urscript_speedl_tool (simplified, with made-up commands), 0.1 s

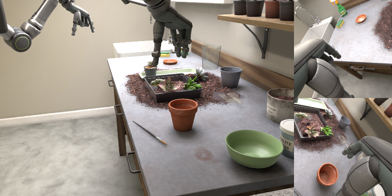R 63 181 822, 0 100 0, 66 0 75, 114, tips 18 -13 147, 28 124 148, 8 125 149, -12 47 79, -25 45 74. L -373 180 1567, 0 100 0, -66 0 -75, 83, tips 18 13 147, 18 -124 147, 7 -52 89, -11 -47 79, -25 -47 71. Camera 451, -1 36 93, 100 4 0

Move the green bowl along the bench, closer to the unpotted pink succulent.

right: speedl(in_tool([-0.039, 0.003, 0.015, -0.02, -0.01, 0.04]), a=5)
right: rq_move(3)
right: set_thumb([0.001, 0.037, 0.009])
right: set_index([0.000, -0.040, 0.005])
right: set_middle([0.000, -0.030, 0.000])
right: set_ring([0.000, 0.000, 0.000])
right: set_little([-0.004, 0.010, -0.008])
left: speedl(in_tool([0.000, 0.000, 0.000, 0.00, 0.00, 0.00]), a=5)
left: rq_move(69)
left: set_thumb([0.000, 0.000, 0.000])
left: set_index([0.000, 0.000, 0.000])
left: set_middle([0.000, 0.000, 0.000])
left: set_ring([0.000, 0.000, 0.000])
left: set_little([0.000, 0.000, 0.000])
